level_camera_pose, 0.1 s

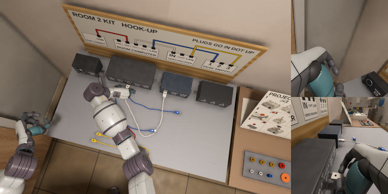R -110 1125 381, 22 85 47, 93 -4 -37, 6, tips 26 38 134, 28 73 136, 9 56 79. L -476 881 160, 34 69 64, 89 0 -47, 14, tips 24 -34 134, 26 -82 136, 9 -55 93. Base. Camera 1160, 0 96 28, 100 0 0
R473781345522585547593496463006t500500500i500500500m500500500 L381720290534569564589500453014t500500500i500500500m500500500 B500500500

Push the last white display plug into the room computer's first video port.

R472781345521583552594497466000t504526487i504476484 L381720290534569564589500453013t500500499
